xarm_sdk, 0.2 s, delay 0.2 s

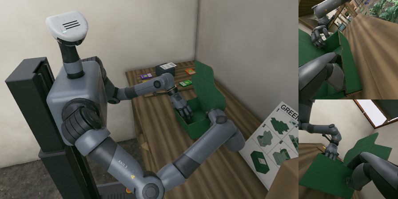R 602 -48 955, 10 62 -78, 2 78 62, 15, tips 15 34 122, 25 65 125, 6 65 126, -15 73 125. L 512 127 865, 21 0 -98, -36 93 -7, 48, tips 14 -26 124, 27 -87 125, 6 -94 125, -17 -94 121. Base. Camera 249 -738 1613, 8 82 -57, 99 -15 -6
right.set_servo_cartesian([602.3, -47.6, 955.5, 141.4, 3.7, 175.5])
right.set_gripper_position(130)
right.move_thumb(14.9, 33.9, 122.2)
right.move_index(25.1, 64.8, 125.0)
right.move_middle(5.6, 65.5, 126.1)
right.move_ring(-14.9, 73.3, 124.6)
left.set_servo_cartesian([512.0, 127.0, 864.6, -175.7, 11.1, -158.0])
left.set_gripper_position(427)
left.move_thumb(13.6, -25.5, 124.1)
left.move_index(27.2, -86.7, 125.5)
left.move_middle(5.6, -93.8, 124.6)
left.move_ring(-16.8, -93.7, 121.1)
base.move(0.0, 0.0, 0.0)

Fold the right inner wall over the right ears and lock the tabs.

right.set_servo_cartesian([622.0, -49.3, 955.7, 135.5, 1.6, 176.2])
right.set_gripper_position(0)
right.move_thumb(18.9, 53.9, 115.2)
right.move_index(24.4, 49.3, 120.2)
right.move_middle(5.6, 55.9, 122.1)
right.move_ring(-13.9, 58.1, 120.4)
left.set_servo_cartesian([516.2, 119.8, 865.7, -176.8, 10.9, -158.7])
left.set_gripper_position(850)
left.move_thumb(19.1, 23.8, 117.0)
left.move_index(28.0, -94.3, 124.4)
left.move_middle(5.6, -93.7, 124.6)
left.move_ring(-16.6, -93.9, 121.1)
base.move(0.0, 0.0, 0.1)
